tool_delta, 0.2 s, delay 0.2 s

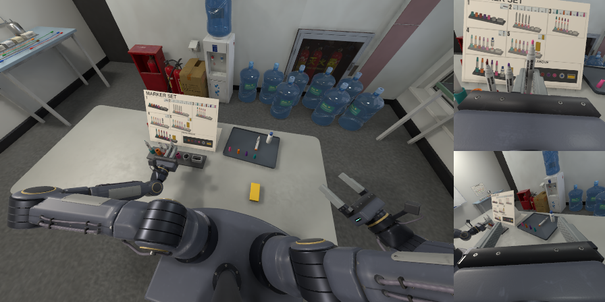R 354 471 192, -48 11 87, 86 24 45, 110. L -280 650 452, 20 5 98, 98 0 -20, 14. Base. Head 14 56. Camera 759, 0 83 56, 100 0 0

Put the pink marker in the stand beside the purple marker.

R500500500500500500500 L484501502500500500486 B500500500 E499500
